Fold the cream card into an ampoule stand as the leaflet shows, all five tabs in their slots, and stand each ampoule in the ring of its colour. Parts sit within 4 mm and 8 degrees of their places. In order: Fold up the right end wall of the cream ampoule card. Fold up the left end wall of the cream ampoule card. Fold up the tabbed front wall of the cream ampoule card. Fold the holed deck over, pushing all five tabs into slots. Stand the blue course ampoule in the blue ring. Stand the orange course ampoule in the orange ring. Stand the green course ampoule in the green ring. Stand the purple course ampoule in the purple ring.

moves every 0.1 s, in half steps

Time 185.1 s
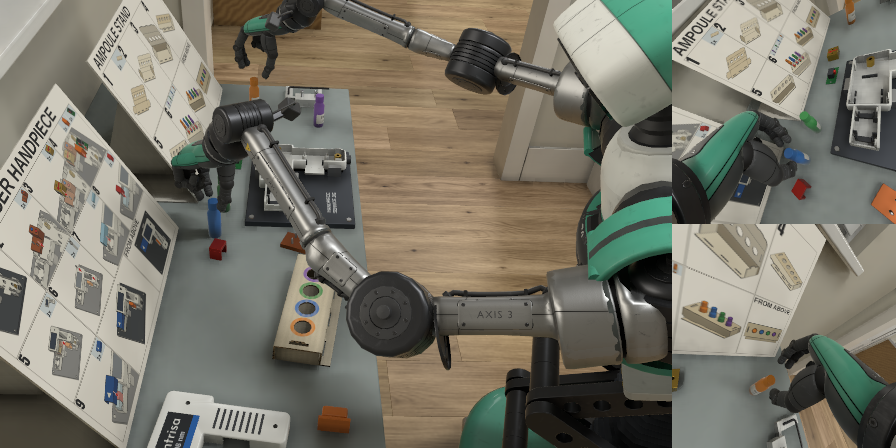C540 R465658568488599508415485551041t515519625i524574625m506575626r490541566l479539560e570627521 L460666458500600500571500430028t515475624i523432626m506430625r490460565l479461559e526640377

L500512500t500497500i500505500m500505500
L500506500t500496500m500505500
Lt499500500i500501500m500500501
Lt500495499i500503499m500502499r500500499l500500499
L502498500t500499500i500503500m500502500r499500500l499500500
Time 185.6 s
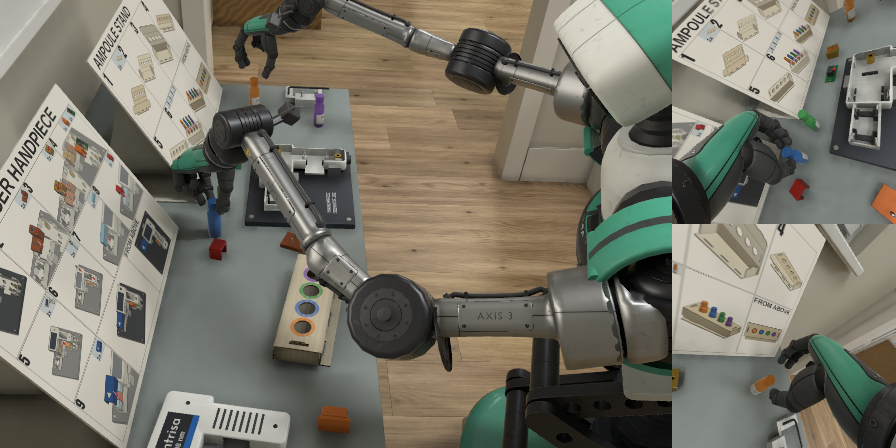C540 R465658568488599508415485551041t515519625i524574625m506575626r490541566l479539560e570627521 L460667458500600500571500430021t515471624i523436625m506434625r490460566l479461560e526641376

Lt500497500i500505500m500505500r499500500l499500500
Lt500498500i500504500r500500501l500500501
Lt500497500i500505500m500505500l501500500
Lt500497500i500505500m500505500
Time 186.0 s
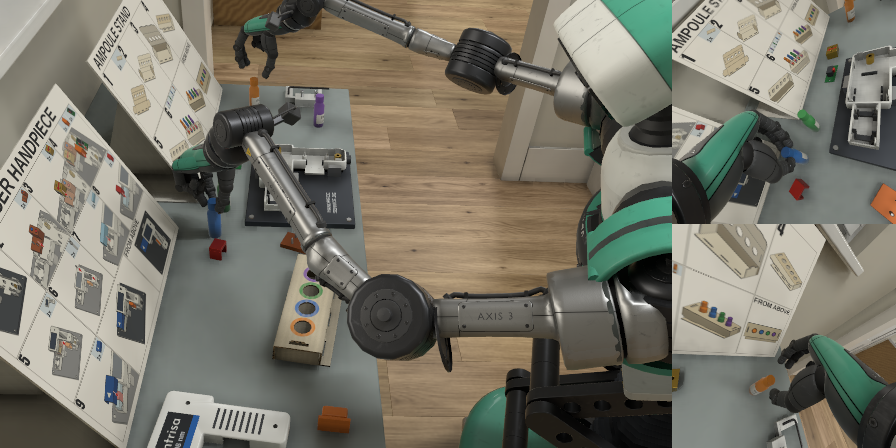C540 R465658568488599508415485551041t515519625i524574625m506575626r490541566l479539560e570627521 L460667458500600500571500430013t515469624i524441626m506439625r490460566l478461560e526641376

Lt500501500i500501500m500505500
Lt500499500i500502500m500501500
Lt501493498i499503498m500502498r500500498l500500499
Lt501487497i499506498m500503498r500500497l500500497
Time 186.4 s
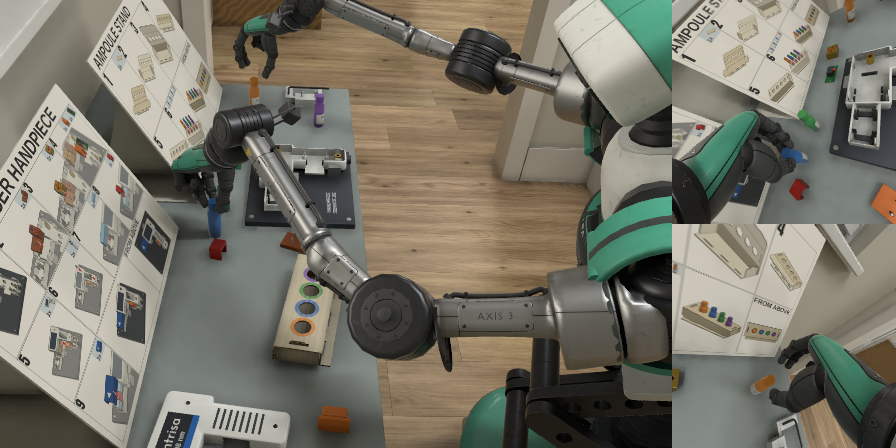C540 R465658568488599508415485551041t515519625i524574625m506575626r490541566l479539560e570627521 L460667458500600500571500430012t515469624i524443626m506442626r490460566l479461559e526641376

Lt501489497i499505498l501500497
L500494500m499504498r500500497
L500472500i499506498m499505498r500500497l501499497
L502442500t501490497
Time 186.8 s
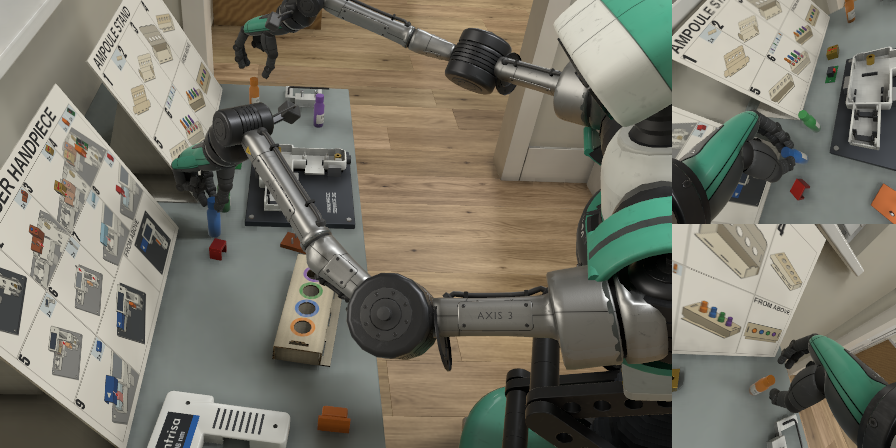C540 R465658568488599508415485551041t515519625i524574625m506575626r490541566l479539560e570627521 L460665458500600500571500430010t515467624i524443625m506442625r490460562l479461556e526640377

L506414496r500500497l500500498
L513402487r500500497l500500498e486454495
L531416464500496500500t501490497l500500498
L552440438500494500500t501489497i498507498m500505498r500499497l500499498
